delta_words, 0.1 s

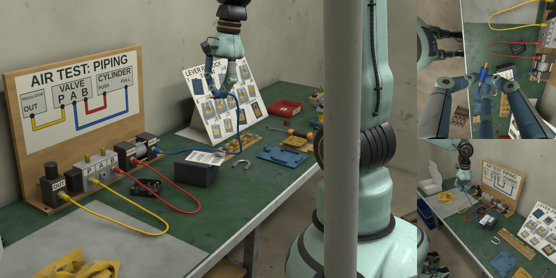R 35 334 1084, -11 99 -8, -42 3 90, 5, tips 0 -22 145, 6 1 147, -3 1 146. Base. Camera 676, 1 40 92, 100 -2 0

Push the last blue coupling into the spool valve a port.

R left 7 up 48 away 27 cw 9 tipright 1 open 27t500526486i464481465m534482467 B500500500
